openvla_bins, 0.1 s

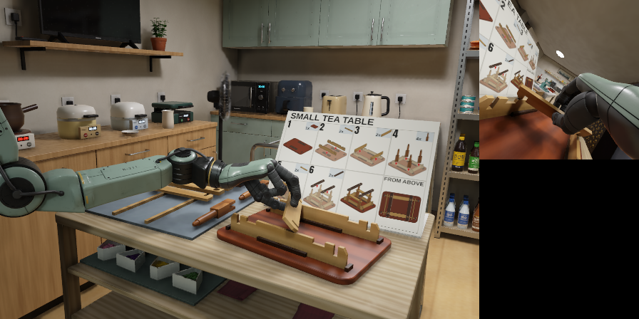R 111 102 906, 68 74 1, 71 -64 -30, 5, tips 21 47 146, 30 70 149, 8 72 147, -14 50 70. Base. Camera 381, 2 -98 -22

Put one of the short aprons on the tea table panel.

128 127 128 128 128 128 0 128 128 128 128 128 128 128 128 128 128 128 128 128 128 128
